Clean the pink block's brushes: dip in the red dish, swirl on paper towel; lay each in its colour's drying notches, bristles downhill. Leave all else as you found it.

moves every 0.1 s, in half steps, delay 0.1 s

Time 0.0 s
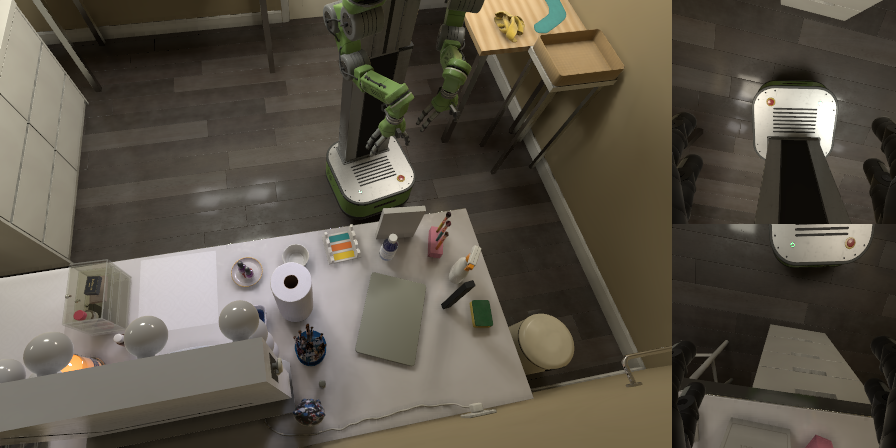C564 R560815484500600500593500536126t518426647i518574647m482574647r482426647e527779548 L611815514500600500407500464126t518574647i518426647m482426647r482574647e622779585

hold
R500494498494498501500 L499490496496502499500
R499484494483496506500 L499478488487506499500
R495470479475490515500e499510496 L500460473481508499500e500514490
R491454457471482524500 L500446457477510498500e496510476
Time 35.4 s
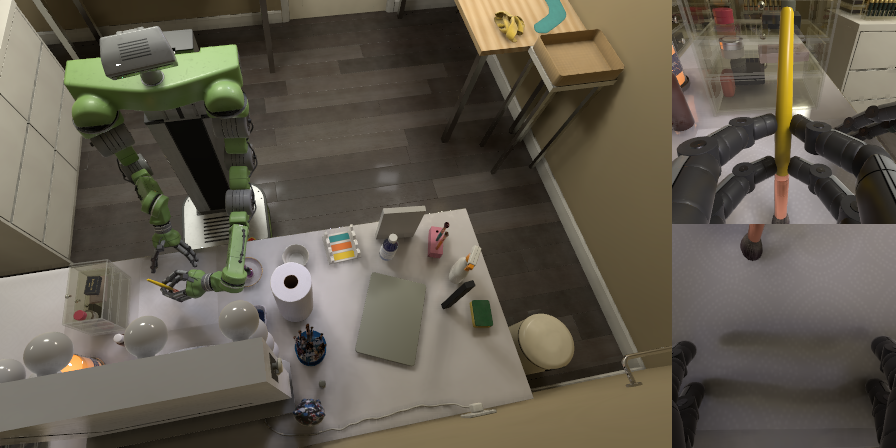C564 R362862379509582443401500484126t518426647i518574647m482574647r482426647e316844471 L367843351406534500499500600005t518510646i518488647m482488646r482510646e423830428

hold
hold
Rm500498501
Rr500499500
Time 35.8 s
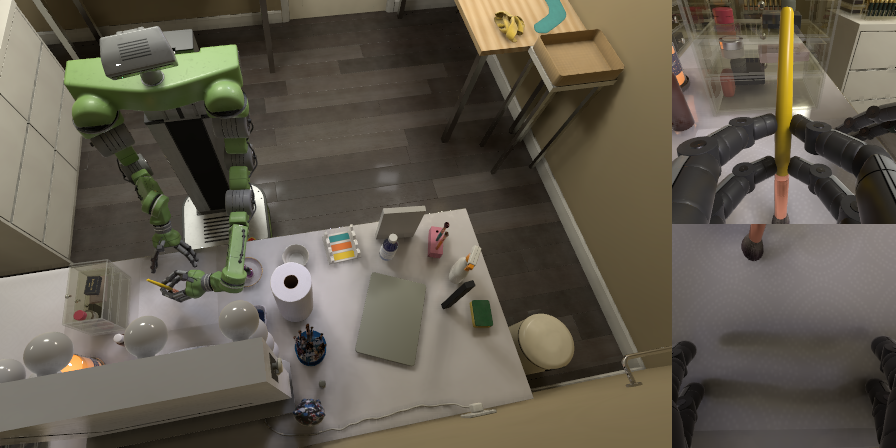C564 R362862379509582443401500484126t518426647i518574647m482574647r482426646e316844471 L367843351406534500499500600005t518510646i518488647m482488646r482510646e423830428

hold
L500500500
L500502500
Rr500499500 L500504502
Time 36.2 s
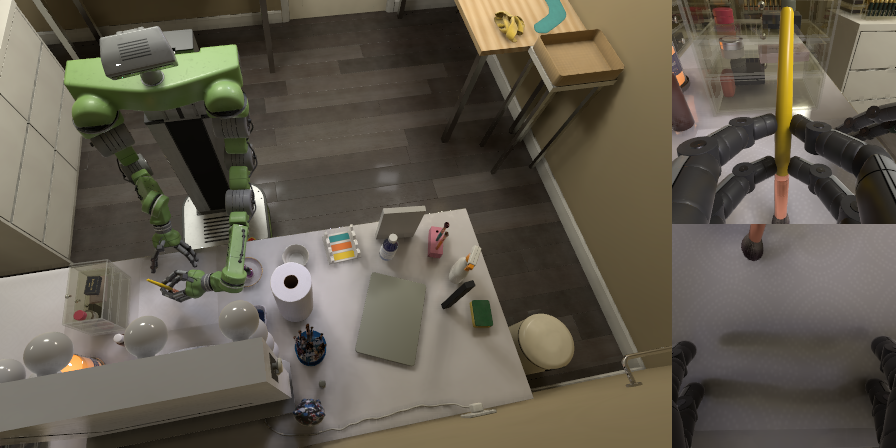C564 R362862379509582443401500484126t518426647i518574647m482574647r482426646e316844471 L367843351406534500499500600005t518510646i518488647m482488646r482510646e423830428

L500504502
L500504500
L500504500
Rm500497500 L500504500
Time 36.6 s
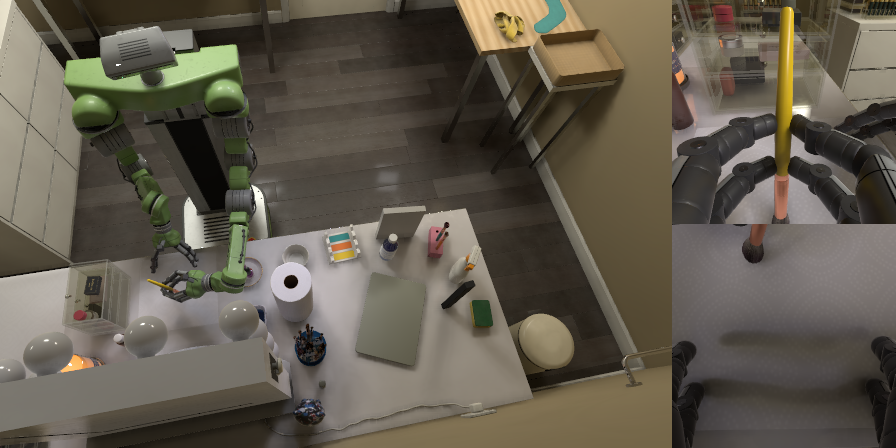C564 R361862379509582443401500484126t518426647i518574647m482574647r482426647e316844471 L367844351406534500499500600005t518510646i518488647m482488646r482510646e423831428

L500504502
L500504502
L500506502
L500508502
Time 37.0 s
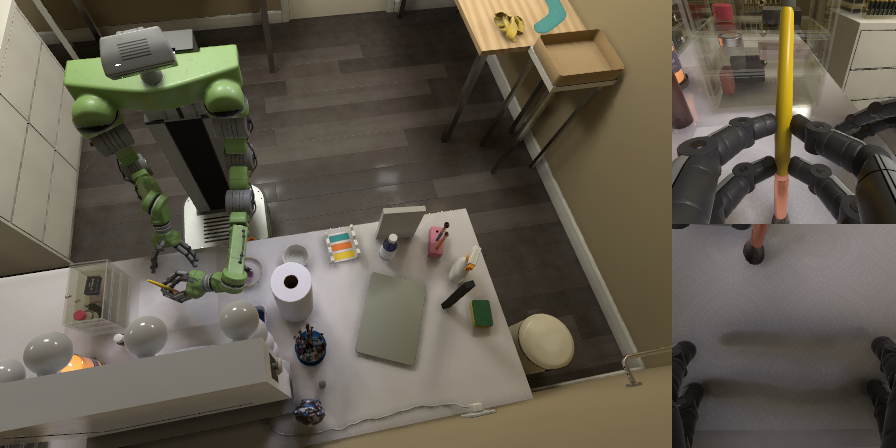C564 R361862379509582443401500484126t518426647i518574647m482574646r482426646e316844471 L367844351406534500499500600005t519510646i518488647m482488646r482510646e423831428

R500500502m500498502 L500498502
L502498501
hold
hold
